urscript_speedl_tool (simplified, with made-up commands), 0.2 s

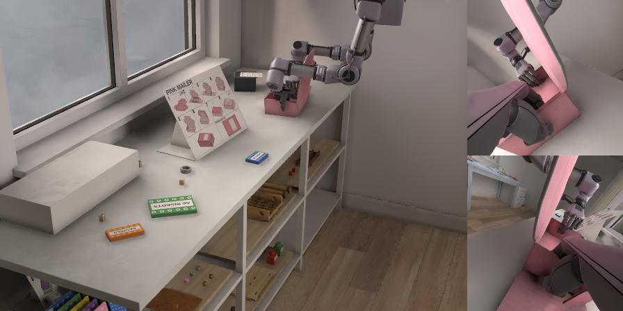R 328 990 2952, 9 98 -18, -33 -14 -93, 0, tips 15 43 122, 21 56 125, 5 56 124, -11 54 122, -29 54 109. L 241 970 2738, 4 98 19, -34 20 -92, 5, tips 14 -36 124, 21 -56 123, 5 -55 123, -12 -45 57, -28 -40 51. Base. Camera 1793, 0 41 91, 100 -1 0

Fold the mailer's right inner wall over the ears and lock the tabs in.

right: speedl(in_tool([-0.005, -0.002, 0.015, 0.00, 0.00, 0.00]), a=5)
right: rq_move(255)
right: set_thumb([0.000, 0.000, 0.000])
right: set_index([0.000, 0.000, 0.000])
right: set_middle([0.000, 0.007, 0.004])
right: set_ring([0.000, 0.000, 0.000])
right: set_little([0.000, 0.000, 0.000])
left: speedl(in_tool([-0.004, -0.001, -0.006, 0.00, 0.00, 0.00]), a=5)
left: rq_move(255)
left: set_thumb([0.000, 0.000, 0.000])
left: set_index([0.000, 0.000, 0.000])
left: set_middle([0.000, 0.000, 0.000])
left: set_ring([0.000, 0.000, 0.000])
left: set_little([0.000, 0.000, 0.000])
set_base([0.000, 0.000, 0.00])
